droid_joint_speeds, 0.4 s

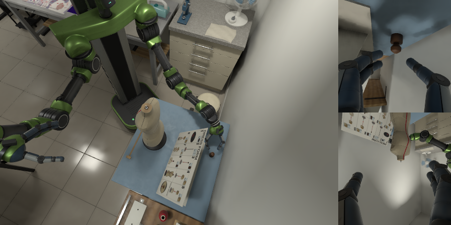R joints 52 85 70 77 -103 -139, 554 -486 1328, 23 85 -47, -97 22 -9, 126, tips 0 -73 146, 12 72 147, -12 71 147. L joints -1 48 57 -1 -40 -112, 906 121 831, 58 -59 -56, 72 70 0, 45, tips 0 31 146, 12 -30 146, -12 -31 147. Torso joints 392. Base. Camera 928 -276 1921, -33 27 -91, 62 79 1

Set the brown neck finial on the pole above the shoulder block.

[0.00, 0.00, 0.00, 0.00, 0.00, 0.00, 0.00, 0.000, 0.000, 0.000, 0.000, 0.000, 0.000, 0.000, 0.000, 0.000, -0.07, 0.19, -0.58, -0.14, 0.39, 0.15, 0.68, 0.000, -0.010, -0.001, 0.000, 0.010, 0.000, 0.000, 0.013, 0.000, 0.000, 0.000, 0.000, 0.000]
